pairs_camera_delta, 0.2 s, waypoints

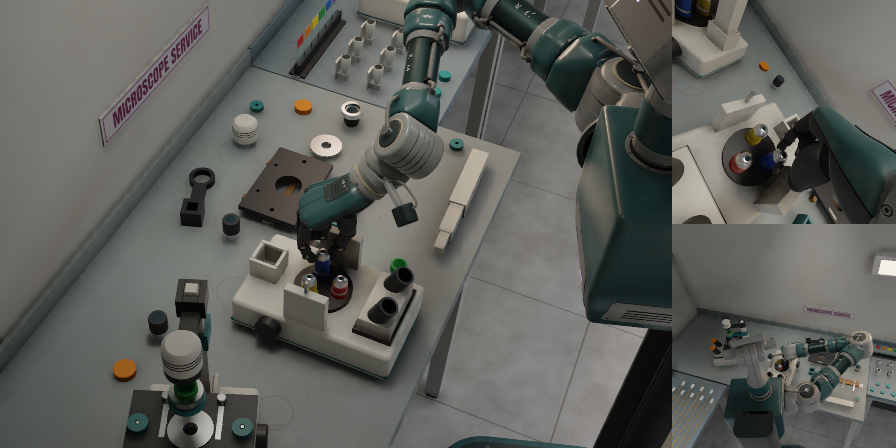R -20 43 1424, -8 68 73, -99 3 -14, 6, tips 11 32 124, 18 62 125, 6 45 70, -10 41 62, -21 41 56. Base. Camera 1186, 5 -68 -73

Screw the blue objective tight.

position x=+1 y=+0 z=-1 grip=+5 thumb thumb_x=+6 thumb_y=-4 thumb_z=+0 index index_x=-3 index_y=+5 index_z=+0 middle middle_x=+0 middle_y=+0 middle_z=+0 ring ring_x=+0 ring_y=+0 ring_z=+0 little little_x=+0 little_y=+0 little_z=-1 | base forward=+0 left=-1 turn_left=+0.0
